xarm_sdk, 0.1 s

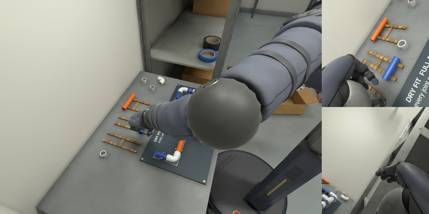R 258 -102 152, 61 61 -50, 36 35 86, 96, tips 15 -12 123, 21 106 124, 4 106 125, -13 107 122, -28 104 102. L 356 503 86, -1 -1 -100, -100 -1 1, 14, tips 15 -27 124, 15 -67 126, 6 -43 74, -10 -40 66, -22 -39 60. Camera -36 718 700, 54 -41 -73, -61 -79 -1
right.set_servo_cartesian([257.9, -101.6, 151.6, 120.2, 0.1, 134.8])
right.set_gripper_position(850)
right.move_thumb(14.9, -12.1, 123.1)
right.move_index(21.1, 105.7, 124.2)
right.move_middle(4.0, 106.4, 125.3)
right.move_ring(-12.5, 106.7, 121.6)
right.move_little(-28.1, 104.4, 102.2)
left.set_servo_cartesian([355.7, 503.1, 85.5, 179.5, -0.4, -89.3])
left.set_gripper_position(122)
left.move_thumb(15.2, -26.6, 124.5)
left.move_index(14.8, -67.4, 125.5)
left.move_middle(6.4, -43.2, 74.1)
left.move_ring(-9.9, -39.8, 65.9)
left.move_little(-21.5, -38.6, 59.9)

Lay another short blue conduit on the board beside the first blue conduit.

right.set_servo_cartesian([258.5, -101.9, 151.4, 120.2, 0.1, 134.6])
right.move_thumb(14.9, -12.0, 123.1)
right.move_index(21.1, 105.6, 124.3)
right.move_middle(3.9, 106.3, 125.3)
right.move_ring(-12.6, 106.7, 121.6)
right.move_little(-28.2, 104.3, 102.2)
left.set_servo_cartesian([377.8, 503.2, 84.3, 179.9, 0.0, -76.0])
left.set_gripper_position(121)
left.move_thumb(15.2, -25.8, 124.5)
left.move_index(14.6, -67.0, 125.5)
left.move_middle(6.3, -43.3, 74.4)
left.move_ring(-10.0, -40.3, 65.7)
left.move_little(-21.3, -38.6, 59.9)
